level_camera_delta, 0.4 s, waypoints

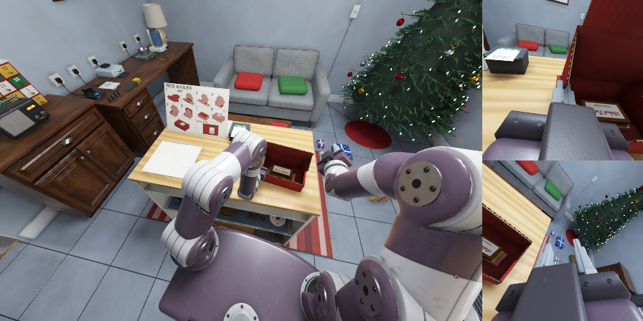R 347 471 417, 32 33 89, 62 -78 7, 41. L 108 646 522, 38 14 91, 92 2 -39, 2. Base. Head 21 52. Camera 1544, 0 78 62, 100 0 0

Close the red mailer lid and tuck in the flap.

R444484525486488470507 L499503499498501499498 B500500500 E499500
